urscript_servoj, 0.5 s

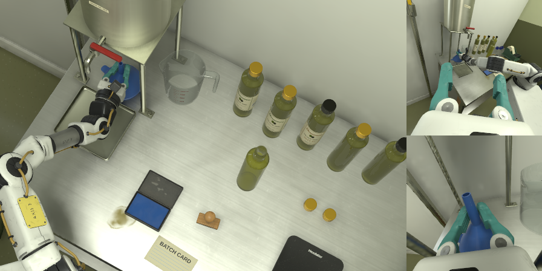R joints -16 84 -53 88 34 -43 -144, 618 -465 1029, 80 -59 -6, -59 -80 0, 10. L joints 25 14 5 101 -105 -100 -116, 453 126 1342, 9 -99 -14, -100 -9 1, 72. Torso joints 764. Camera -188 -330 2748, 30 -16 -94, -29 -95 7
servoj([-0.2814, 1.4628, -0.9247, 1.5321, 0.5896, -0.7566, -2.5105]) # right
rq_move(220) # right
servoj([0.4311, 0.2439, 0.0867, 1.7559, -1.8256, -1.7375, -2.0308]) # left
rq_move(0) # left
set_torso([0.764])

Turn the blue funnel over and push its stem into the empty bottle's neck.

servoj([-0.5591, 1.2914, -0.9105, 1.9925, 0.6525, -0.8865, -2.4991]) # right
rq_move(255) # right
servoj([0.4309, 0.2460, 0.0866, 1.7580, -1.8265, -1.7356, -2.0348]) # left
set_torso([0.766])
